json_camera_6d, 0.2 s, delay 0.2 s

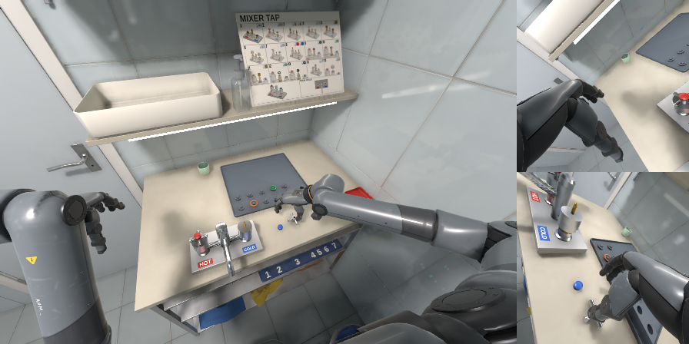R 116 161 732, -3 72 69, -86 -37 36, 65, tips 17 6 124, 27 87 125, 6 87 125, -13 40 66. L -368 131 461, 0 73 68, 26 65 -71, 96, tips 17 13 122, 29 -106 123, 6 -107 125, -18 -107 121. Base. Camera 681, 0 -73 -68
{"right": {"position": [0.116, 0.161, 0.732], "rotation": [-0.518, 0.580, -0.630, -0.855, -0.373, 0.360], "gripper": 0.065, "thumb": [0.017, 0.006, 0.124], "index": [0.027, 0.087, 0.125], "middle": [0.006, 0.087, 0.125], "ring": [-0.013, 0.040, 0.066]}, "left": {"position": [-0.368, 0.131, 0.461], "rotation": [0.964, -0.181, 0.192, 0.264, 0.654, -0.709], "gripper": 0.096, "thumb": [0.017, 0.013, 0.122], "index": [0.029, -0.106, 0.123], "middle": [0.006, -0.107, 0.125], "ring": [-0.018, -0.107, 0.121]}, "base": [0.000, 0.000, 0.000]}

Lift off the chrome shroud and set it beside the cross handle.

{"right": {"position": [0.044, 0.155, 0.681], "rotation": [-0.742, 0.453, -0.494, -0.670, -0.524, 0.526], "gripper": 0.064, "thumb": [0.016, 0.006, 0.124], "index": [0.028, 0.088, 0.124], "middle": [0.006, 0.087, 0.125], "ring": [-0.013, 0.041, 0.066]}, "left": {"position": [-0.368, 0.131, 0.461], "rotation": [0.964, -0.182, 0.192, 0.264, 0.654, -0.709], "gripper": 0.096, "thumb": [0.017, 0.013, 0.122], "index": [0.029, -0.106, 0.123], "middle": [0.006, -0.107, 0.125], "ring": [-0.018, -0.107, 0.121]}, "base": [0.000, 0.000, 0.000]}
